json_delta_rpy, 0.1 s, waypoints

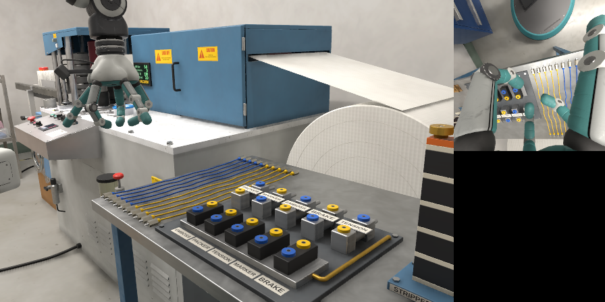R 324 -214 1035, -10 -10 -99, 99 3 -10, 41, tips 0 -28 133, 113 -37 129, 17 22 132, -17 23 132, -113 -37 129. Base. Camera -245 -830 1189, 82 50 -26, 51 -86 -3

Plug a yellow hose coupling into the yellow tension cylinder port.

{"arm": {"position": {"x": 14.5, "y": -0.2, "z": -5.7}, "rotation": {"roll": 0.1, "pitch": 0.4, "yaw": 0.1}, "thumb": {"thumb_x": 0.0, "thumb_y": 0.1, "thumb_z": 0.0}, "index": {"index_x": 0.1, "index_y": 0.0, "index_z": -0.1}, "middle": {"middle_x": 0.2, "middle_y": 0.2, "middle_z": 0.1}, "ring": {"ring_x": -0.3, "ring_y": -0.6, "ring_z": 0.1}, "little": {"little_x": -0.1, "little_y": 0.0, "little_z": -0.1}}, "base": {"forward": 23.2, "left": -39.1, "turn_left": 0.0}}
